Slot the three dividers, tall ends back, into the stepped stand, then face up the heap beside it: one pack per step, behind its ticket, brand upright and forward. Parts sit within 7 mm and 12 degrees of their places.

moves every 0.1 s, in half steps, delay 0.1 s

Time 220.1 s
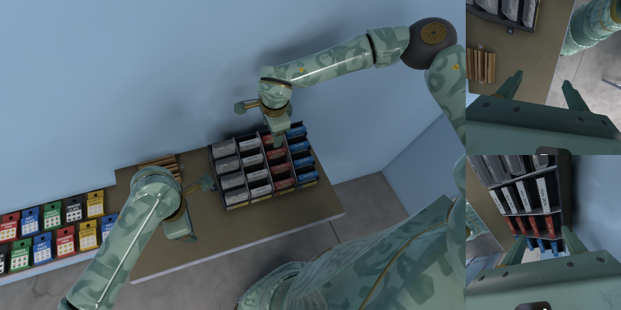C561 R537673365509600503469500595070e599588363 L473672299515599505531500405080e441627229

R637444503495500511500
R612456501496500510500
R584468501497500505500
R547482501
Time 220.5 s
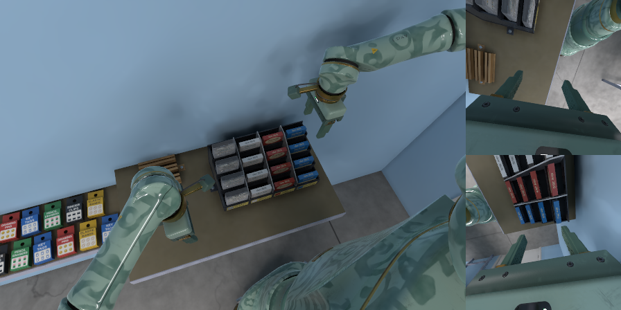C561 R561663365501600501469500595070e628583364 L474672299514599505531500405080e441627229

R518494502
hold
R500500500500502500500 L500500500
hold
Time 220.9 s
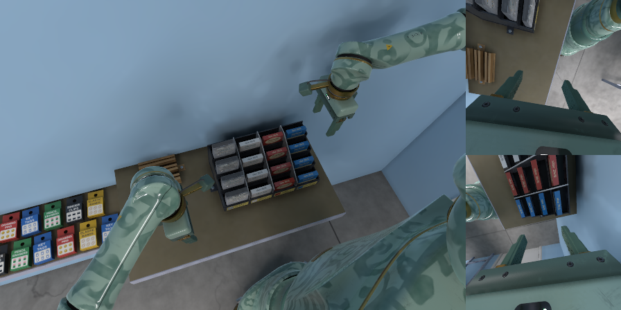C561 R563662366501600500469500595070e631583364 L473672299514599505531500405080e441627229

hold
hold
hold
hold
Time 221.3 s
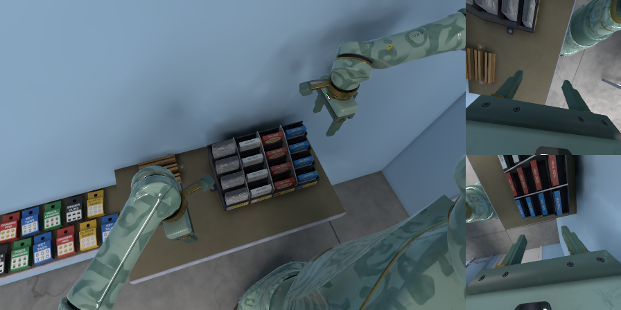C561 R563662366501600500470500595070e631583364 L473672299514599505531500405080e441627229

hold
hold
hold
hold
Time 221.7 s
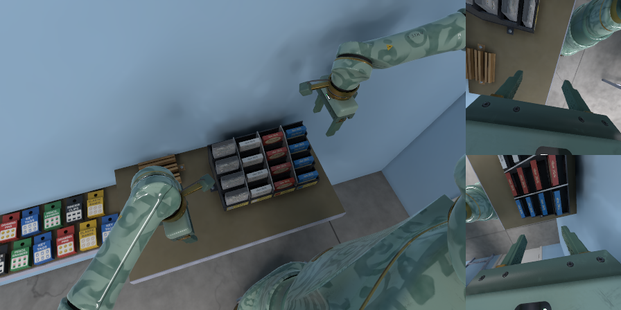C561 R563662366501600500470500595070e631583364 L473672299514599505531500405080e441627229

done
